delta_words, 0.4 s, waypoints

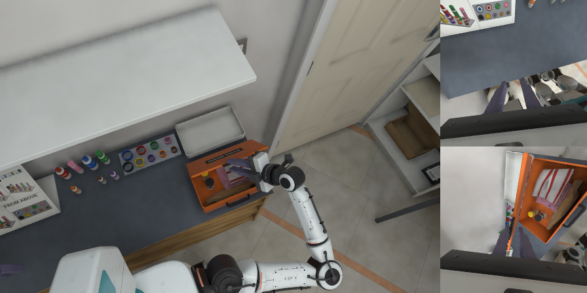R 39 992 365, -66 63 40, 28 70 -66, 23. L -710 1069 11, 17 98 5, 94 -17 30, 39. Base. Camera 1281, 0 91 40, 100 1 0

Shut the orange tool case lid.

R right 15 down 38 near 36 tipnear 3 ccw 1 close 1 L right 0 B500500500
